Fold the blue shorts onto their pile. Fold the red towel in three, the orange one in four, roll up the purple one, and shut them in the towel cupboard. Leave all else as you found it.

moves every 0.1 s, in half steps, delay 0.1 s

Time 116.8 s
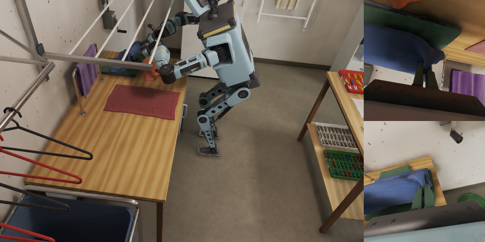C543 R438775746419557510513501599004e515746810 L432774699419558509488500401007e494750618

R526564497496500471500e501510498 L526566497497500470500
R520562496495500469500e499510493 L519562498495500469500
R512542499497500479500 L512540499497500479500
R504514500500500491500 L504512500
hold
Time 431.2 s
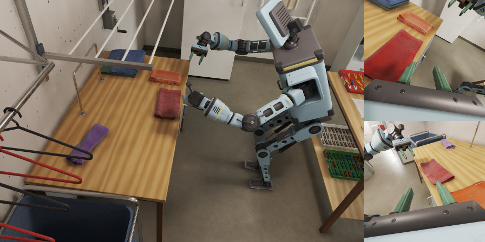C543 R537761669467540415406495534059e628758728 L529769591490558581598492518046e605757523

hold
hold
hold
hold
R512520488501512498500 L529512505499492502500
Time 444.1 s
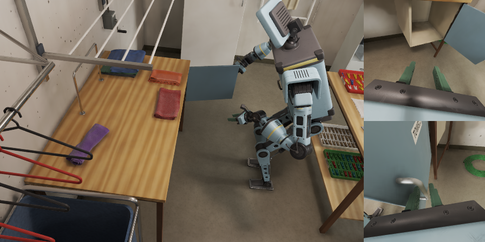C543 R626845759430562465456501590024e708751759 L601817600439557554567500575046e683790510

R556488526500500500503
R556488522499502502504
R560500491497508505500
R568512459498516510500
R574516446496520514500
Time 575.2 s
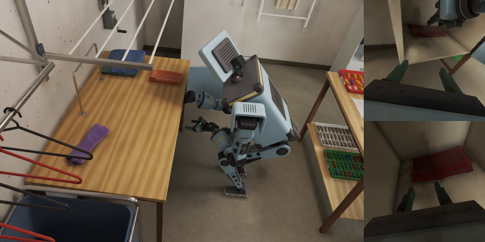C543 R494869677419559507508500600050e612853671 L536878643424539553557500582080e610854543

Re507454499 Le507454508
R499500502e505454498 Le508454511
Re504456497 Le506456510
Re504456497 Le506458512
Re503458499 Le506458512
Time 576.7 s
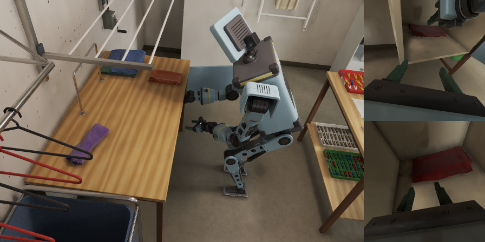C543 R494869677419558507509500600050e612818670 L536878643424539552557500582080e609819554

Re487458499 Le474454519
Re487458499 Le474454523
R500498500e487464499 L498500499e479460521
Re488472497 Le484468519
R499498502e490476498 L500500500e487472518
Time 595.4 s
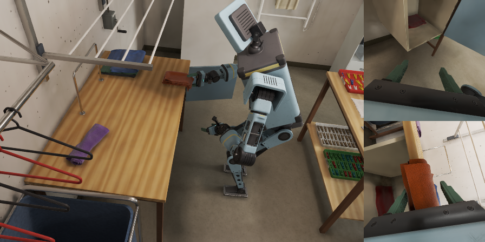C543 R529805676407501463499400500073e651784719 L565846605455556570584499554080e601790494

R508498497500492500494
R511500496500492500500
R511498496499492502492
R506498496500492500500
R502498496502492501492
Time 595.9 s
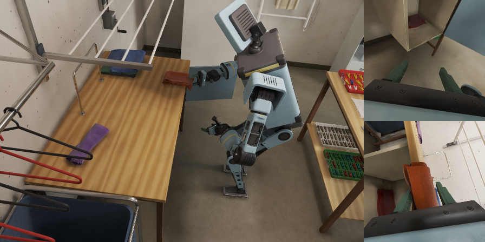C543 R532804675410500456500400500058e649779724 L565846605455556570584499554080e601790494

R502500496502490501500
R504500497500490500492
R503498499500492500500
R504500497500492500500
R501500498500494500500
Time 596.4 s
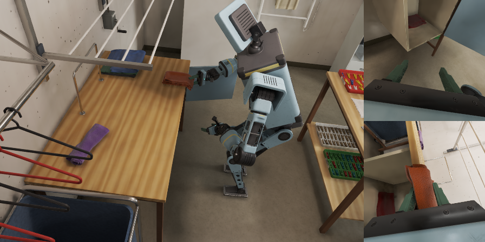C543 R533804675414500449500400500042e646774730 L565846605455556570584499554080e601790494

hold
hold
hold
R500500500500498500490
R498498499500496500481
R498498499500496500500
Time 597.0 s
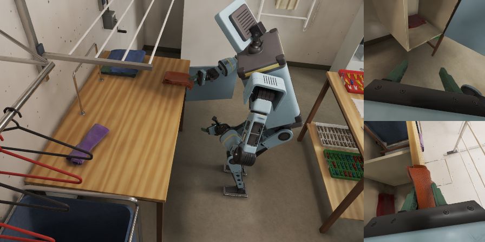C543 R533804675416500446500400500028e644772731 L565846605455556570584499554080e601790494

R498498499500496500490
R498500499500494500500
R498500499500494500500
R498500499
hold
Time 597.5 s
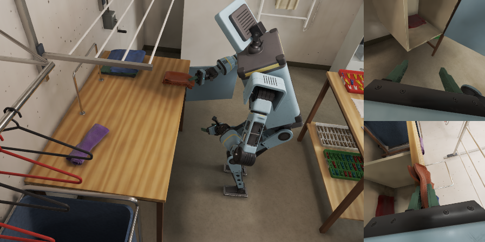C543 R532804674418500442500400500015e641770733 L565846605455556570584499554080e601790494

hold
R498500499500500500494
hold
hold
hold
R500502500500500500494
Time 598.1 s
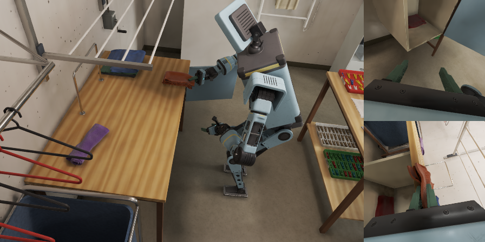C543 R532804674418500442500400500012e641770733 L565846605455556570584499554080e601790494

hold
hold
hold
R500502500501500498495
hold
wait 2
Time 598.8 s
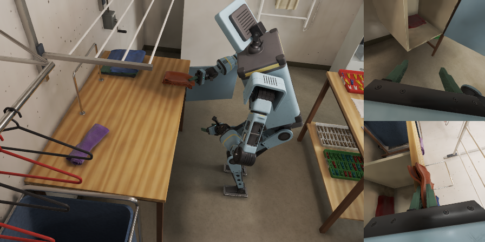C543 R532804674418500442500400500010e641770734 L565846605455556570584499554080e601790494

R496482500500500496500
R493462501499500493500
R493452501500500491500
R493452501500500491500
R493452501499500493500
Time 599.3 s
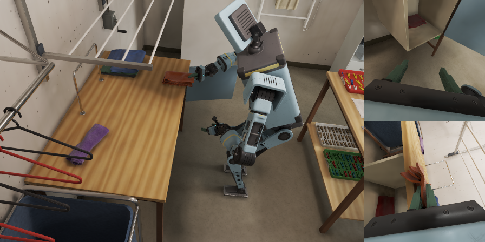C543 R531796675418505443494400500010e641766736 L565846605455556570584499554080e601790494

R493452501499500493500
R495452502499498493500
R496452503499498493500
R499454502499500493500
R501456503499500493500
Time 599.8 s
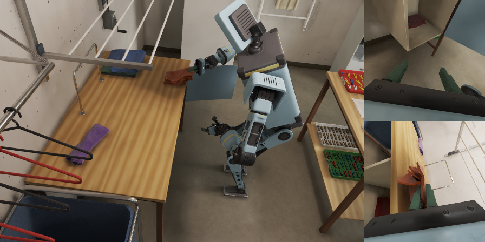C543 R529783675419510442487401501010e639756741 L565846605455556570584499554080e601790494

R500456504499500493500
R500454504498500495500
R510456502498500495500
R521460503500500496500
R528462502500500496500
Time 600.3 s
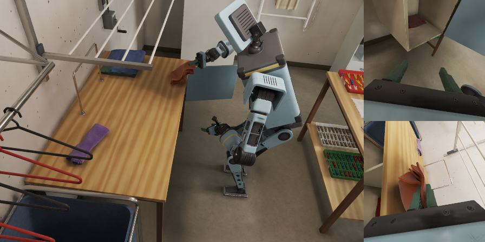C543 R531771676419514442482402502010e640747745 L565846605455556570584499554080e601790494

R526464501500500496500
R515476501
R506490501
hold
hold
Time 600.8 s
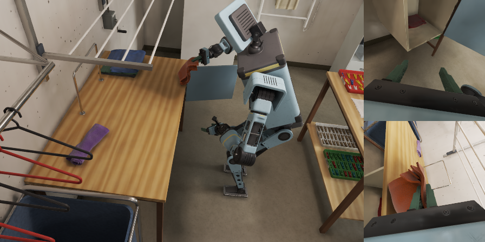C543 R535765677420515442480402502010e644739746 L565846605455556570584499554080e601790494

hold
hold
hold
hold
hold
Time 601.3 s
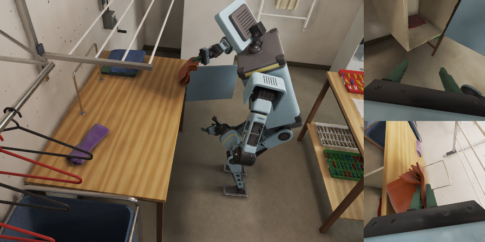C543 R535765677420515442480402502010e644739746 L565846605455556570584499554080e601790494

hold
hold
hold
hold
hold
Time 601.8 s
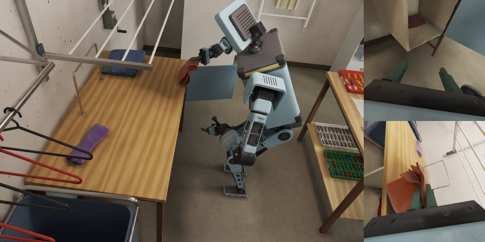C543 R535765677420515442480402502010e644739746 L565846605455556570584499554080e601790494

hold
hold
R511494501
R524486505499500502500
R532484506500500504500
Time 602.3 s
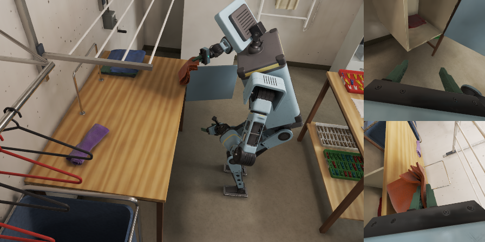C543 R537764677420515442480402502010e645739746 L565846605455556570584499554080e601790494

R532486508
R533498509
R537516511
R539526512499500502500
R537528511
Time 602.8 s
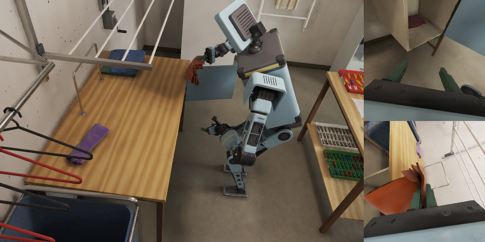C543 R546764680419513443482402502010e655734745 L565846605455556570584499554080e601790494

R529534509500504500500
R520544509501510498500
R514550507500514500500
R513552506500516500500
R514550504500516500500
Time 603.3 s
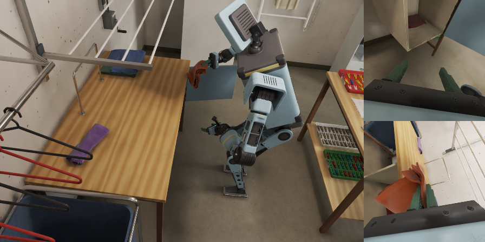C543 R553775682415513449483401504010e666742740 L565846605455556570584499554080e601790494

R514550504499516497500
R511548505499522497500
R507544508500530500500
R506540507500534500500
R506540505498534499500
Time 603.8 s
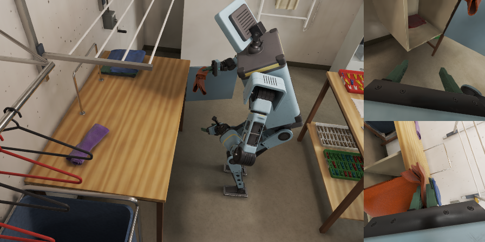C543 R556788683406513469484401507010e678762723 L565846605455556570584499554080e601790494

R508540506498534499500
R507540508498534499500
R507540508500536500500
R507540508500534500500
R506528505498524499500
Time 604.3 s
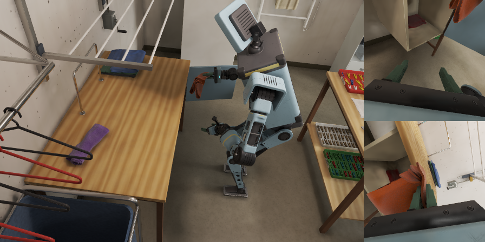C543 R557798685401513501487402512010e688782687 L565846605455556570584499554080e601790494

hold
hold
hold
hold
hold
